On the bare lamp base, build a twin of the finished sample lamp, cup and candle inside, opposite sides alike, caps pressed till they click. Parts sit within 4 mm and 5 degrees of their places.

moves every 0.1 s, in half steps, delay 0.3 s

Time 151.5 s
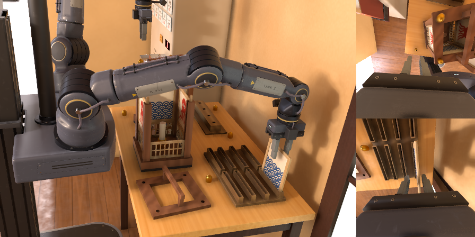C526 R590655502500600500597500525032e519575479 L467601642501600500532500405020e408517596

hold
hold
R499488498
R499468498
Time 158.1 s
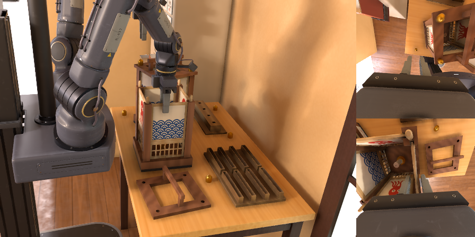C526 R495631529500600500526500403034e469520476 L467601643500600500532500405020e409517596

R499482498
R499466498
R497454499500498500500
R499450496500494500500
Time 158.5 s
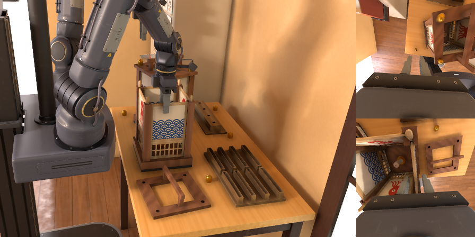C526 R495631529500600500526500403034e469520476 L467601643501600500532500405020e409517596

R503456480500478500500
R509470462500458500500
R512504451500442500500
R514534446500434500500
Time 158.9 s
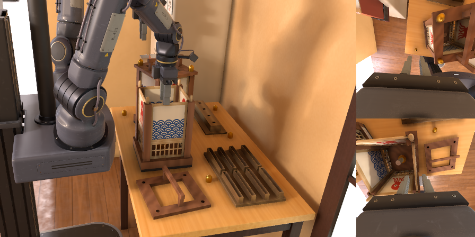C526 R495622529500600500527500404034e465519471 L467601643501600500532500405020e409517596

R513552444500432500500
R514558446500432500500
R513564444500432500500
R513570444499432498500
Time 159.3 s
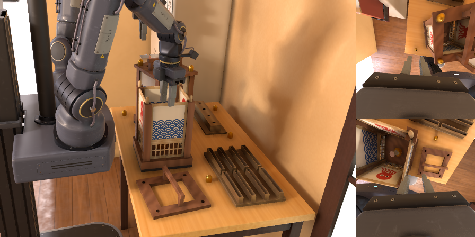C526 R497622519500600500564500423034e463519464 L467601642501600500532500405020e409517596

R513582444499430498500
R513588444500430500500
R512590446500434500500
R511592449499438498500
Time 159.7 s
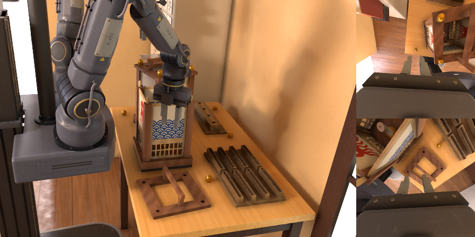C526 R501639505500600500596500471034e471523464 L467601642501600500532500405020e409517596

R509584456499446498500
R506570466499458498500
R505550479499474498500
R501532491500490500500
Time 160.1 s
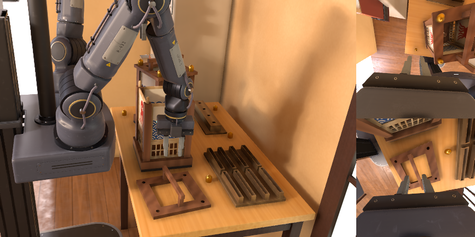C526 R504657495499600500599501515034e484529465 L467601642501600500532500405020e409517596

R499516496500498500500
hold
hold
hold
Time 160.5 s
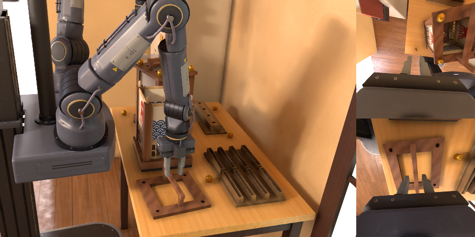C526 R505670490499600500593501536034e494537468 L467601642501600500532500405020e409517596

R499512498501500497500e512510508
R499526498
R498532501
R500530500
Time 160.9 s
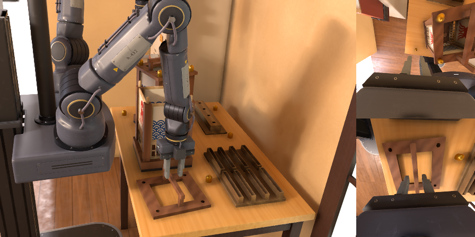C526 R505670490499600500593501536034e494537469 L467601642501600500532500405020e409517596

R500522500
R499516498
R497508499
hold
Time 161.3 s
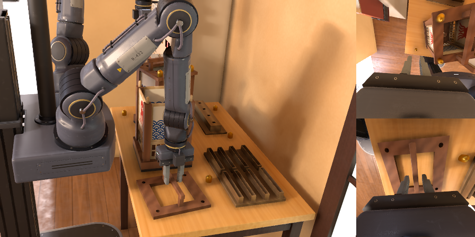C526 R505677490500600500593500536034e500541475 L467601642500600500532500405020e409517596

R497500499
hold
R497500499500500500466
hold
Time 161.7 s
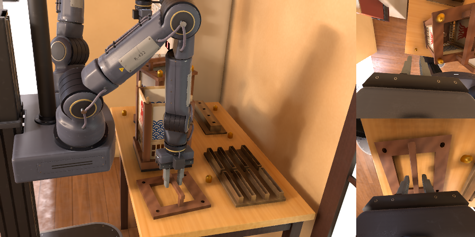C526 R505679490500600500593500536034e501543479 L467601642501600500532500405020e409517596

hold
R500498500
hold
hold
R497496499
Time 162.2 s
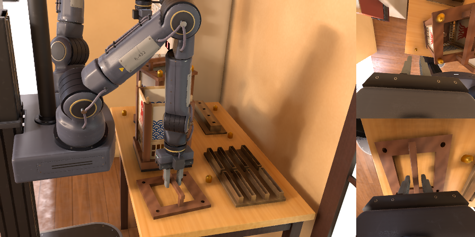C526 R505679490500600500593500536022e501543479 L467601642501600500532500405020e409517596

R497480499
R497456499
R500424500
R500398500
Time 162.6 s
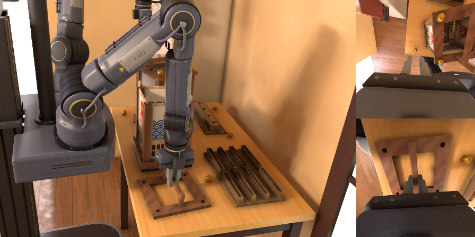C526 R505678490500600500593500536013e500542476 L467601643500600500532500405020e409517596

R497386499
R497384499
R499386503
R500384504
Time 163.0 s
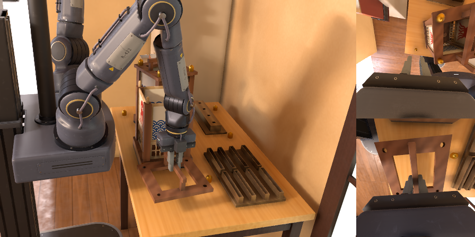C526 R505661490500600500593500536013e489533463 L467601642500600500532500405020e409517596

R498384511500502500500
R496384518
R496388529500502500500
R494392541
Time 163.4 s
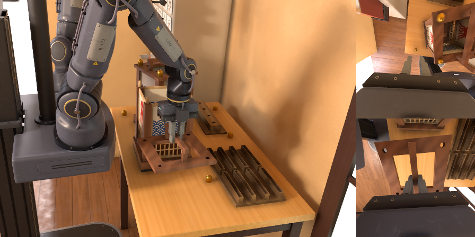C526 R505635490500600500593500536013e465523453 L467601642500600500532500405020e409517596

R490398555500504500500
R488406566500506500500
R487418580500506500500
R484430589502506499500
